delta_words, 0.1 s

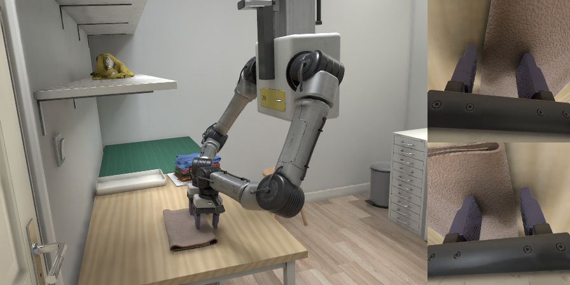R -90 549 1271, -13 99 -3, 96 14 23, 51. L -61 550 1151, -14 99 -3, -96 -14 -23, 52. Base. Camera 576, -1 22 98, 100 6 0

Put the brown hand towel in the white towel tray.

R down 4 away 1 cw 1 L down 4 away 1 tipaway 0
